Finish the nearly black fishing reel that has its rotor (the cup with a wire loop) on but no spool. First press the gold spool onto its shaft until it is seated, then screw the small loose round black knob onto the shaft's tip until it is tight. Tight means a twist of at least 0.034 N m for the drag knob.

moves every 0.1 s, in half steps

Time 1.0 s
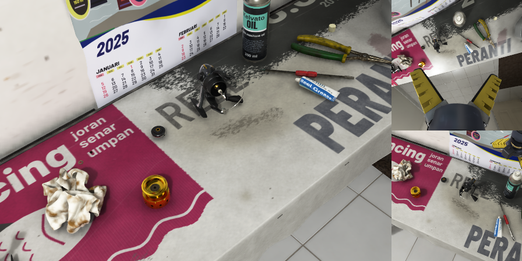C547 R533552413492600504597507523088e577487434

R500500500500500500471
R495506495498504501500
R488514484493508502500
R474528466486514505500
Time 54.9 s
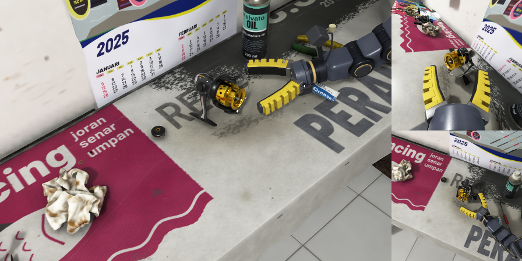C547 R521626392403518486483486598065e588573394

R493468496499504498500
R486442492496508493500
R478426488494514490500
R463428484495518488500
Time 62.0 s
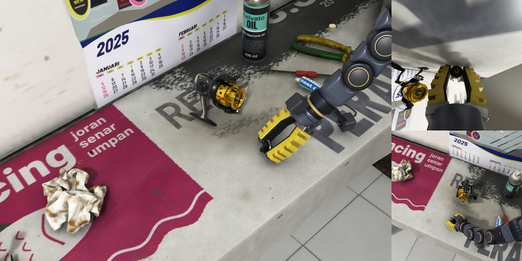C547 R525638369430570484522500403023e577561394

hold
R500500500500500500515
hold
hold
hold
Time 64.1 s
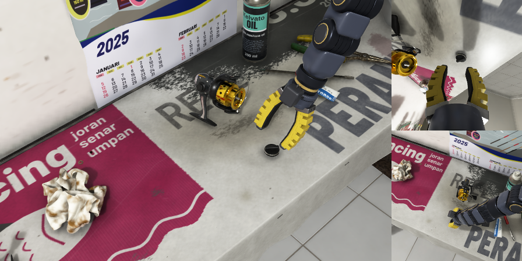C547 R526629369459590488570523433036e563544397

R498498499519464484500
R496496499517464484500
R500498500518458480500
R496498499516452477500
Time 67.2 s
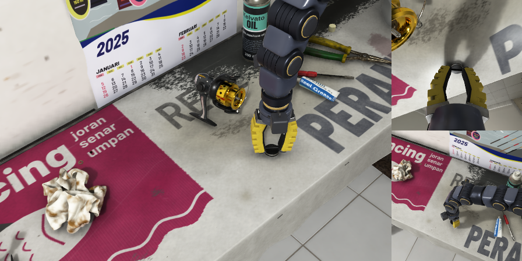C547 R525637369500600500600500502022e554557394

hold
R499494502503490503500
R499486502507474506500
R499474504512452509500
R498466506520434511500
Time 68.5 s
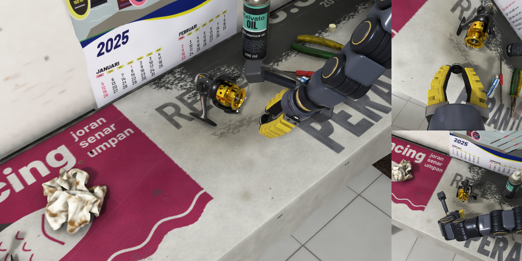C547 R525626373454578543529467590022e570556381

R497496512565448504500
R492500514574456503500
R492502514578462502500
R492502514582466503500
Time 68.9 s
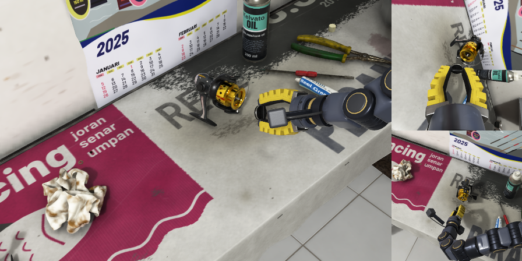C547 R524626375434549558501424565022e576571378

R490504514582470501500e535590484
R490506516581474500500e536586487
R488506515572480500500e529580499
R486504513560486499500
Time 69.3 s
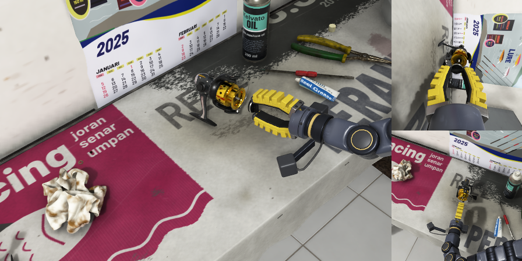C547 R521627379422512562493401511022e583589376

R489504512539494500500
R492502506518498501500
R495504503506498500500
hold
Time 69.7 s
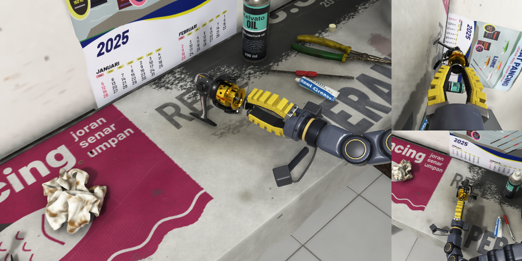C547 R520627380420500560493401492022e584597378

R500500500
hold
hold
R498500501
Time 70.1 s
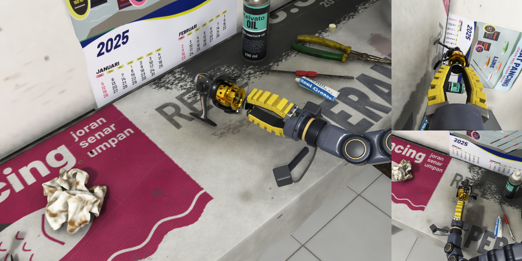C547 R519627380420501560493401492022e584596378

R498500501500502500500
R495500503
R493500504498502499500
R493498504498502499500
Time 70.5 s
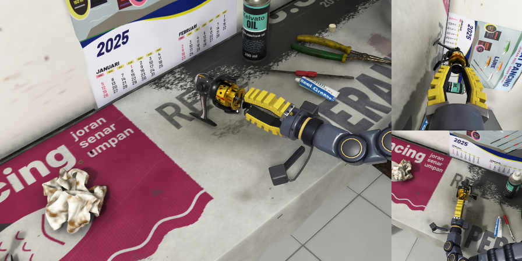C547 R518627381421501561493400493022e583597378

R495498503500502500500
hold
hold
hold
R499500502
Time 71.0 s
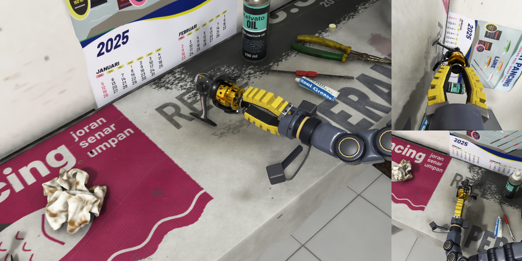C547 R518627381421501562493401493022e582597378

hold
R497500503
R495502503
R495502505
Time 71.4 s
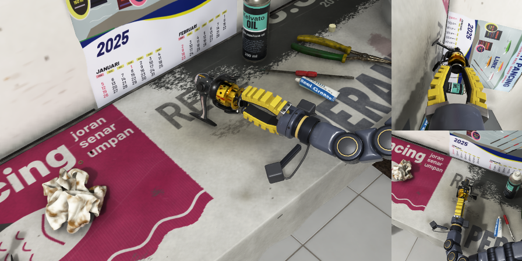C547 R517627382421501562493401493022e582597378

R495500503
hold
R498500501
hold
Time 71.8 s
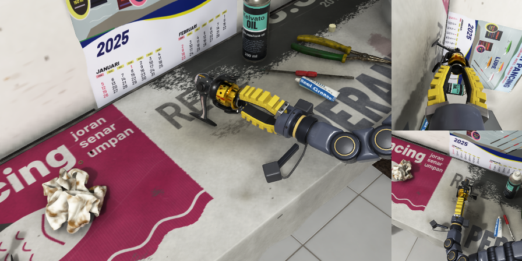C547 R516627382421501562493401493022e581597379

hold
hold
R500500500474500520500
R500500500446502542500
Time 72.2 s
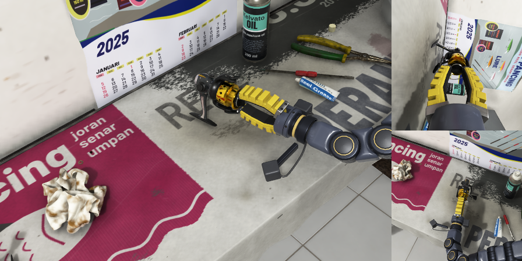C547 R516627383421501562499400500022e581597379

R502500499427502558500
R502500499417500565500
R500500500412500570500
R500500500412502570500e498502501
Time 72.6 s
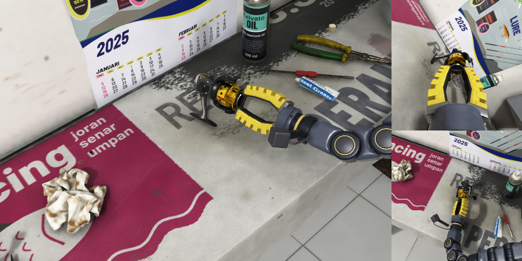C547 R516627382421502562541427554022e582597378

R502500499412502570500e498502501
R502500499414502571500
R502500499412502570500
R500500500412502570500e498496501
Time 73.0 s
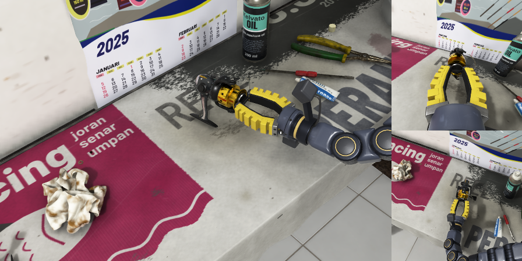C547 R517627382422502562562502578022e582597378

R500498500412502570500e495496503
R500500500411502572500e498500501
R502500499414500571500
R502500499414500569500
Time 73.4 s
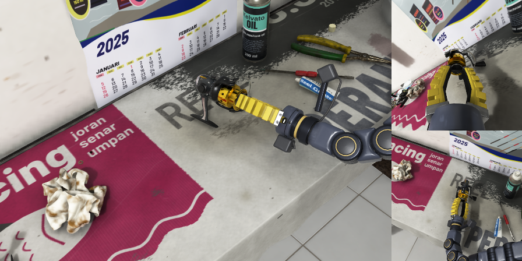C547 R517627382422501562541576550022e582597378

R501500498422502562500
R501500498435502551500e498500501
R500500500461500529500
R500498500487500511500
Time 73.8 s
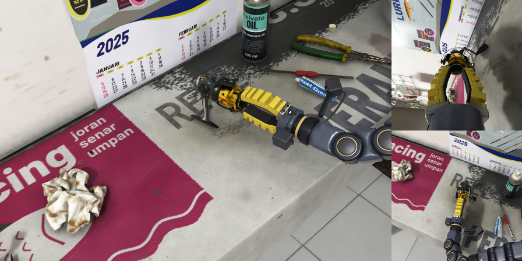C547 R517627382421502562509599508022e582597378

hold
R500500500
R500500500500500500508
hold
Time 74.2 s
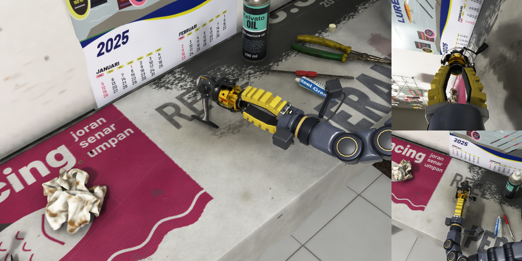C547 R517627382422501562507599507024e582597378

hold
hold
hold
hold
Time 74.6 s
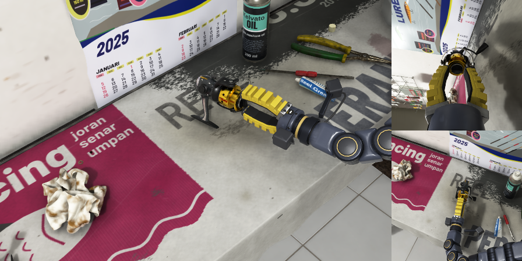C547 R517627382422501562507599507030e582597378

R500500500505500495500
R500500500526500478500
R500500500552500460500
R500500500570498444500
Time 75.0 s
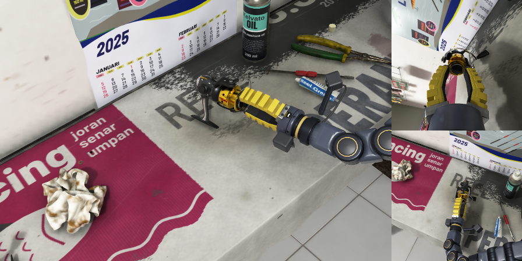C547 R517627382422501562527590533030e582597379

R500500500582498432500
R500500500586498429500
R500502500588498430500
R500500500590498430500
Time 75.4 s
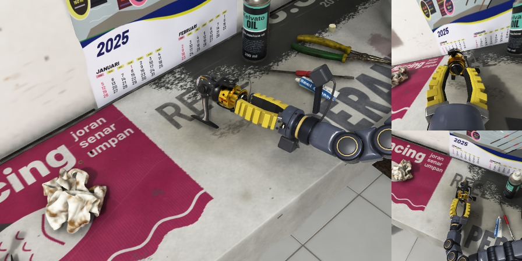C547 R517627382421502562560529575030e581596379

R500500500590498430500
R500500500588500430500
R499500502588500430500
R499500502588498430500
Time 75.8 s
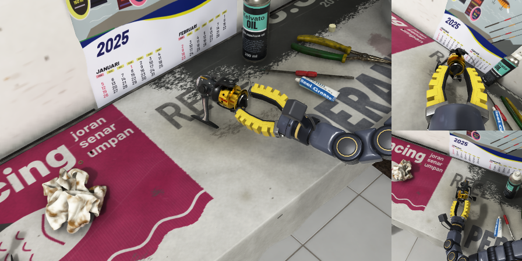C547 R517627382422501562553448567030e581597379

R498500499588498430500
R498500499588500430500
R500500500586500431500
R500498500576498437500
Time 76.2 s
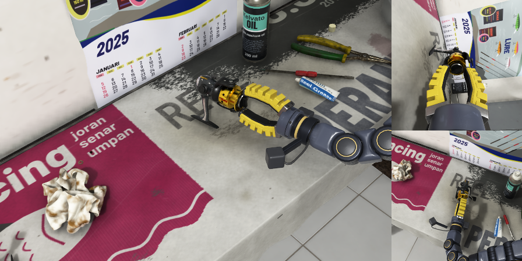C547 R517627382422501562511402516030e581597379

R500498500563498448500
R500500500539500469500
hold
hold
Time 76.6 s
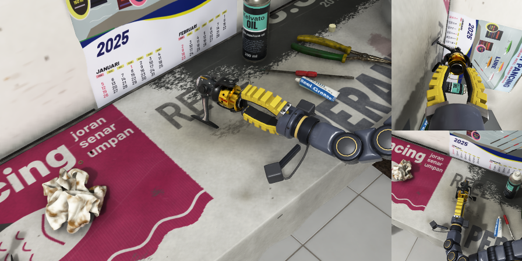C547 R517627382422502562492401493030e581597379

hold
R500500500500498500500
R501500498500496500500
hold
R500500500
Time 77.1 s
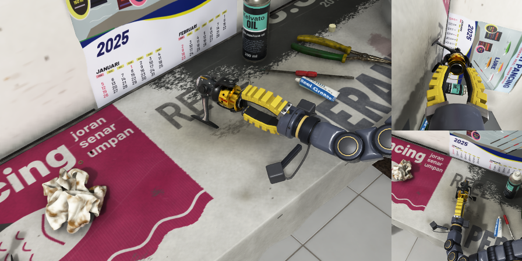C547 R517627382421502561492401492030e581596379

hold
hold
R500498500500500500489
hold
R502498499
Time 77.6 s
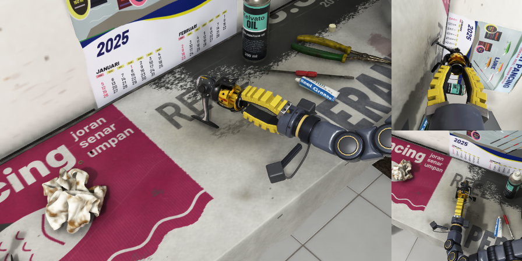C547 R517627382421502561492401493022e581595379

hold
hold
R500498500500500500497
hold
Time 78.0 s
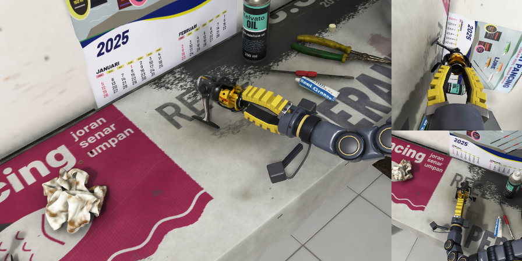C547 R518627382421502561492401493022e581595379

hold
R500500500477500519500
R500500500454502536500
R500500500438502548500e507504496
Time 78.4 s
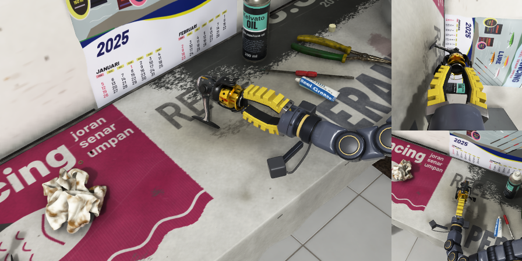C547 R518627382421502561505401510022e581595379

R500500500430502554500
R502500499427500558500
R502500499427500558500
R502500499425500557500
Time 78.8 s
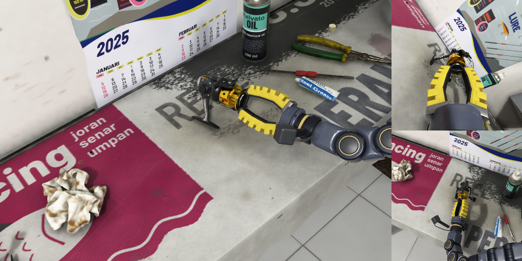C547 R518627382421502561542430557022e583595378

R501498498427502558500
R500498500435502551500
R502500499446500542500
R500500500467500524500
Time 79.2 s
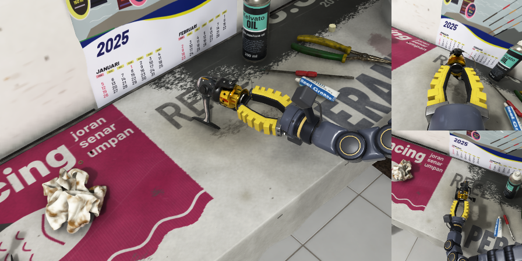C547 R518627381421502561560483578022e584596377

R500500500
hold
hold
R500500500479502517500
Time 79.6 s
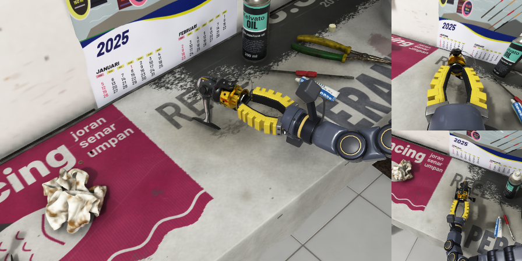C547 R518627381421502561560490579022e584595377

R500500500454502536500
R500500500438500548500
R502500499430500554500
R502500499427502558500e502504501
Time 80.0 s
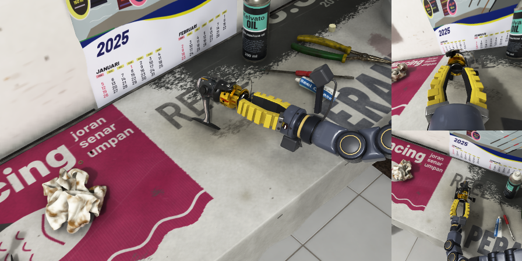C547 R518627381421502561556542571022e586597377

R501500498425502559500e498500499
R498498499427500558500e498498499
R501500498428500556500e500498500
R501500498433500551500e500498500
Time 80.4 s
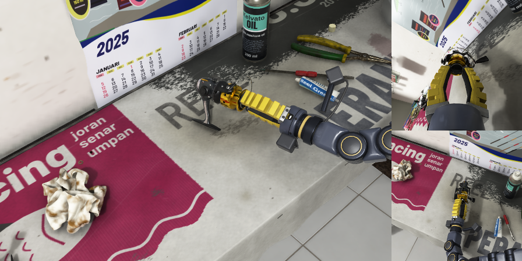C547 R518627381421502561527591533022e585597377

R500500500446502542500
R500498500469502525500
R502500501489500510500
hold
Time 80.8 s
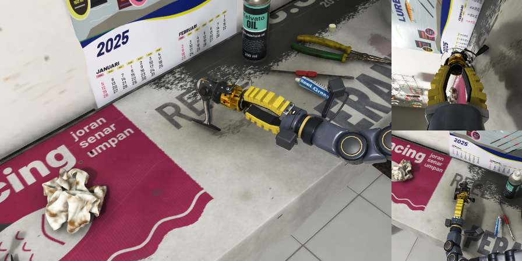C547 R518627381421501561507599507022e586597377

hold
R498500499e492494500
R498502499
hold
